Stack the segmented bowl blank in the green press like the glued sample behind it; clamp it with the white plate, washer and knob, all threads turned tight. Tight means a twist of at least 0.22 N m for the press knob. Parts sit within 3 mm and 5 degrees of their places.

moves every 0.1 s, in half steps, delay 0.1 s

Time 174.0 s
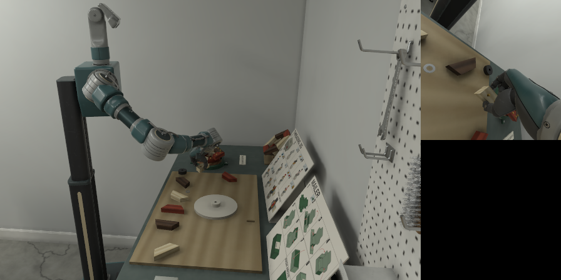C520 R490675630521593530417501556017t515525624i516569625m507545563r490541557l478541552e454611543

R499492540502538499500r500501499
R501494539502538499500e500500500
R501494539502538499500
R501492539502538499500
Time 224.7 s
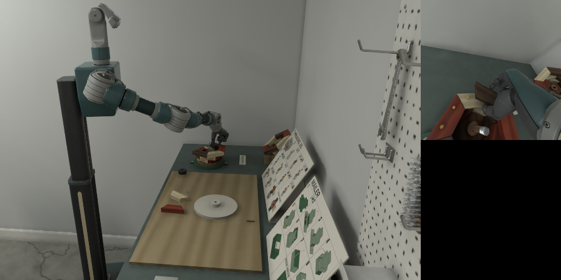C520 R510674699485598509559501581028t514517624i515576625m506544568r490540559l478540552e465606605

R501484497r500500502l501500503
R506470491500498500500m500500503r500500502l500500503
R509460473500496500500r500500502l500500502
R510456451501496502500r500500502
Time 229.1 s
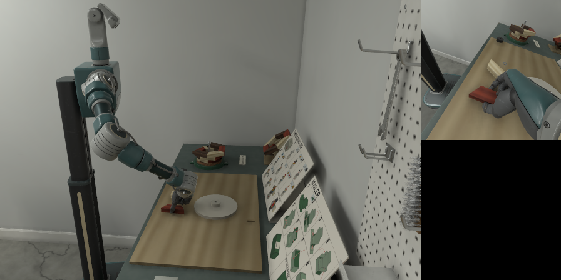C520 R463689559463593506516500599019t515522624i515569626m506544574r490540566l479539560e422595508

Rt501507499i501492498m500500498r500500498l500501498
Rt501514497i502487496m500500497r500500497l500500497
R497496502t501516496i502486496m500500497r500500497l501500497
R498482504499502498500t501516496i502486496m500500497r500500497l501500497
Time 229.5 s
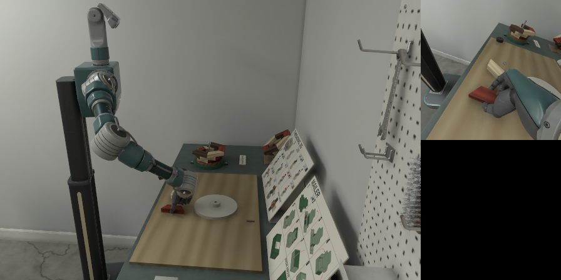C520 R463689559463593506516500599017t515523624i515567625m506544572r490540564l479539558e422595508

R500466507499504498500m500500497r500500497
R502448522500510500500m500500497r500500497l500500498
R503440543500516500500m500500497r500500497l500500498
R507450571500524500500
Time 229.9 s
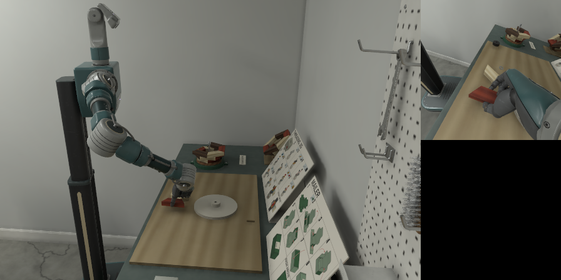C520 R464680562464593508521500598017t515524624i516567625m506544568r490540561l479539555e420591506

R508468596500530500500t502515497m500500497r500501497l500501498e508494502
R510480607502534499500e517504508
R511486609502536499500m500500497l500501498
R508488608500538500500
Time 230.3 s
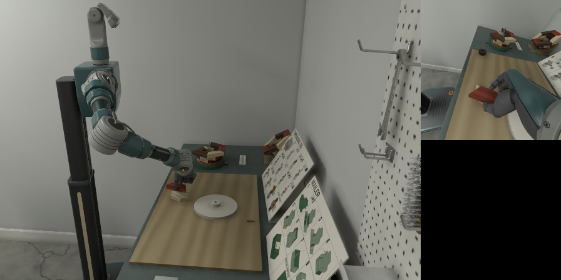C520 R467674582467593515543500590017t515524624i516567625m506544565r490540558l479540553e422589506

R507488606500538500500m500501498r500501499l500501499
R506488600502536499500
R505488591502536499500
R505488591503536501500r499501499
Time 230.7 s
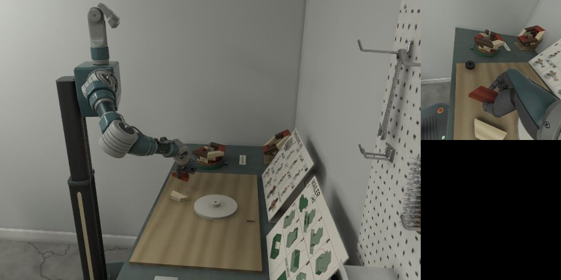C520 R469672605472593524565500576017t515524624i516567625m506545563r490541557l478541551e428594510

R505488596500538500500
R507488599500540500500
R509488598500540500500
R509488598499540498500
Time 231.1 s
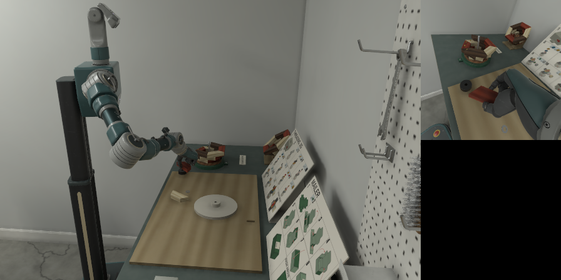C520 R472670625479593531584500555018t515524624i516567625m506545562r490542556l478541551e432608519

R510488600501540497500
R509488602501540497500
R508488603500540500500
R507488606500538500500
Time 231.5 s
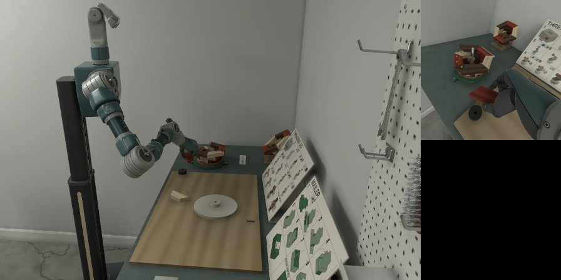C520 R475667647490593536596499528018t515524624i516567625m506545562r490542556l478541551e435627540

R508488608499536498500e513548638
R508490608499532498500e513532638
R508490608500528500500e510518633
R508492596500522500500e504506617
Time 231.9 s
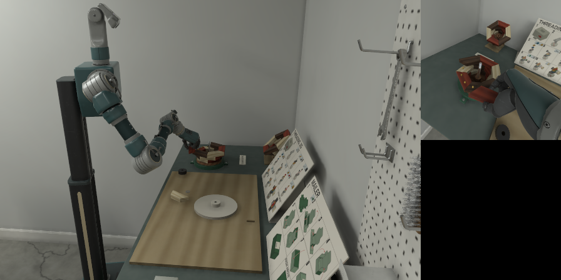C520 R478665671500593537600500502018t515524624i516567625m506545562r490542556l478541551e438639569

R509498579499518498500e501498596
R509506556499514498500e500496568
R510512536500510500500
R508510516
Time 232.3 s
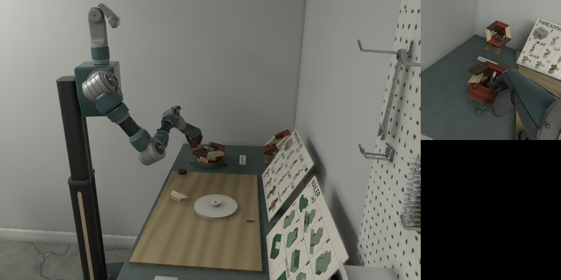C520 R481666686504593536599499490018t515524624i516567625m506545562r490542556l478541551e438639590

hold
hold
R497500499
hold
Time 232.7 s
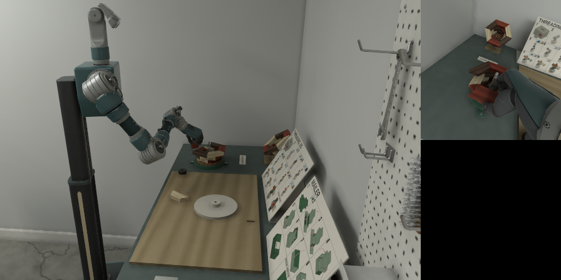C520 R482667687505593536599499488018t515524624i516567625m506545562r490542556l478541551e438639593

R498500501
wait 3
R500504500
R502510499500498500500
R502514499
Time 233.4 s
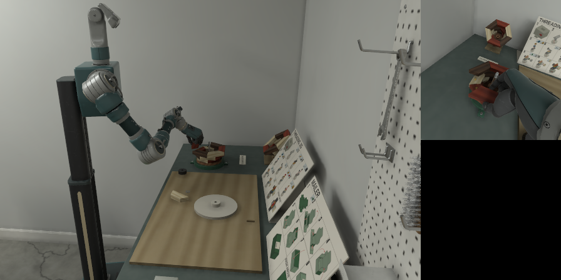C520 R482667687505593536599499489018t515524624i516567625m506545562r490542556l478541551e438639593

R500516500
R500516500
R502512499
R502510499
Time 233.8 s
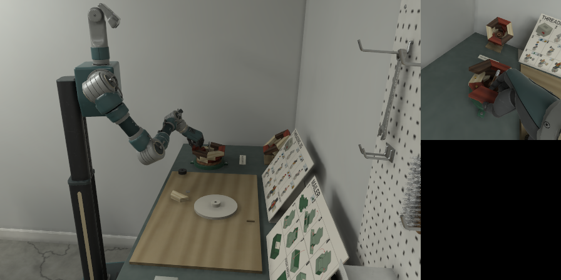C520 R483671687504593536599500489018t515524624i516567625m506545562r490542556l478541551e437640592

R500506500
R498506501
R498506501
R497508502
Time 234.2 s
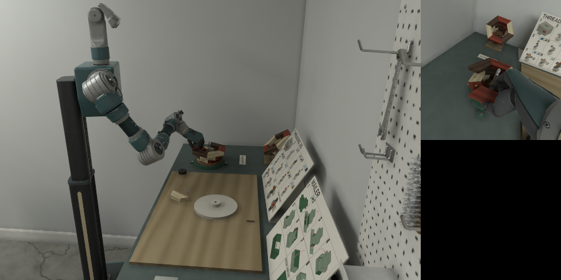C520 R483673687504593536599500489018t515524624i516567625m506545562r490542556l478541551e437640592

R497508499498500501500
R497510499
R498508501
hold
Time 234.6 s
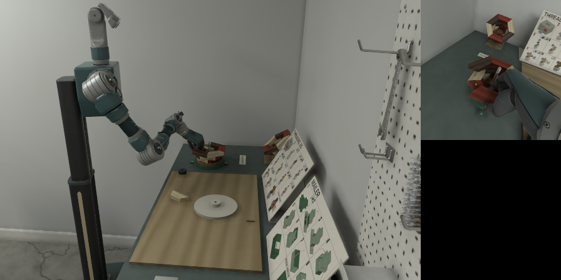C520 R483674687504593535599500489018t515524624i516567625m506545562r490542556l478541551e437640592

hold
Rt501508499i501493499
R498502501t499500500i500499500
Rt500499500i500501500
Rt500499500i500501500
Rt500498500i500502500
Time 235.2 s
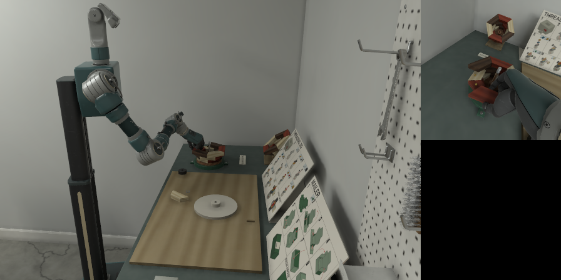C520 R483674687504593535599500489020t515522624i515569625m506545562r490542556l478541551e437640592

Rt500497500i500503500
Rt500494500i500507500m500499504r500500503l500499502
Rt500496500m500499506r500499504l501498505
Rm500500506r500498507l500499504
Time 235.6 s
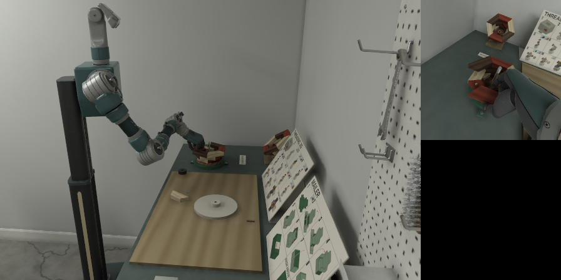C520 R483675687504593535599500489025t515519624i515573625m506545563r490542557l478541552e436640592

Rm500500506
R496492498m500500506r500500504l500500502
R493480493499498498500r500500502
R489466479497494499500r500500502l501500502
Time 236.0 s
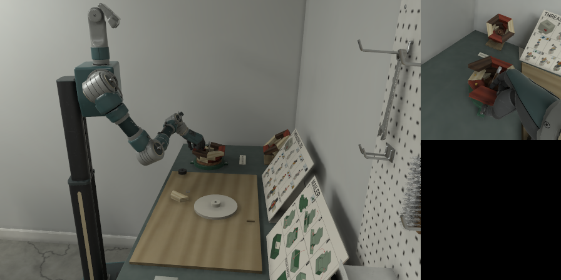C520 R483674687504593535599500489029t515517624i515577625m506544572r490540563l478540556e436640592

R487454461494488501500r500500502e521490461
R487458442488482500500l501500502e525486442
R487474426486476500500e523484427
R484492413484472501500e515484411
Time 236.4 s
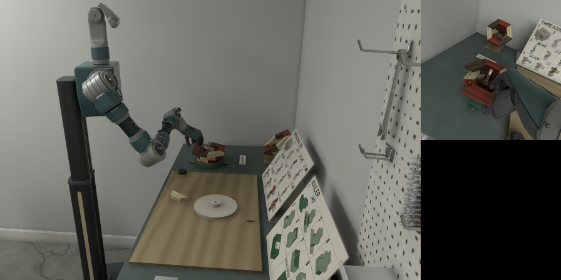C520 R480666678501595531600500498029t515516624i515577625m506544574r490540566l479540558e440638584

R484502406485472498500l500499501e509482400
R485508403485474498500e501478396
R484512402485474498500e494472395
R483514405483472496500e490464396
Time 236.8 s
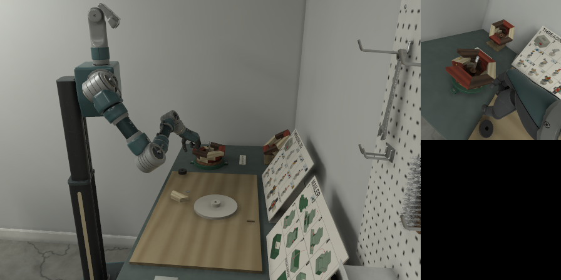C520 R477665658497598520598500518029t515516624i515577625m506544574r490540566l478539560e441635563

R484516406482470494500e489458399
R484514406484470493500e486452401
R484514406484470493500
R481516406483468492500
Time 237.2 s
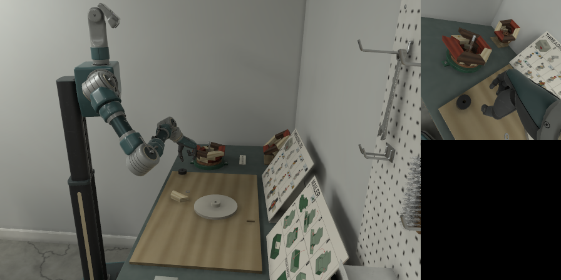C520 R474669636498600507592499539029t515516624i515577625m506544574r490540566l478539560e438626541

R480516404485468491500
R482516403485470491500
R481516401485472491500
R481516401488474491500
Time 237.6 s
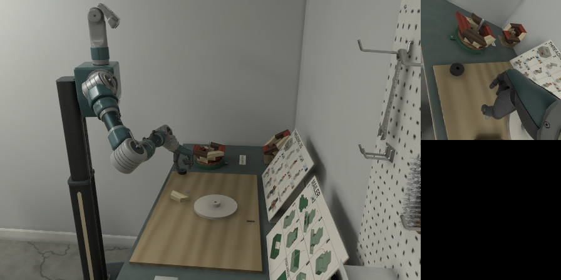C520 R470672614504600495580500560029t515516624i515577625m506544574r490540566l478539560e430613521

R482518403490476492500
R483524412493480493500
R483530423494486494500
R489532444495490496500
